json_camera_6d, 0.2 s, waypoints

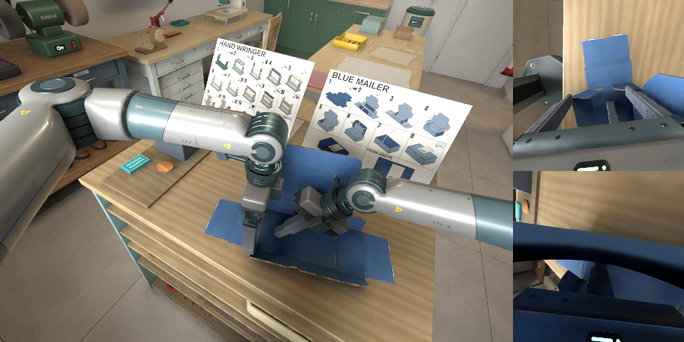R 62 160 651, -59 47 65, 77 58 28, 0. L 1 128 600, -6 71 70, 25 -67 70, 128. Base. Camera 576, 6 -72 -69
{"right": {"position": [0.062, 0.160, 0.651], "rotation": [0.241, -0.667, 0.704, 0.767, 0.576, 0.283], "gripper": 0.000}, "left": {"position": [0.001, 0.128, 0.600], "rotation": [-0.966, -0.219, 0.137, 0.251, -0.670, 0.698], "gripper": 0.128}, "base": [0.000, 0.000, 0.000]}

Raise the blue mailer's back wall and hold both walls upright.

{"right": {"position": [0.061, 0.171, 0.660], "rotation": [0.236, -0.659, 0.715, 0.781, 0.566, 0.264], "gripper": 0.001}, "left": {"position": [0.008, 0.105, 0.617], "rotation": [-0.965, -0.224, 0.138, 0.250, -0.616, 0.747], "gripper": 0.128}, "base": [0.000, 0.000, 0.000]}
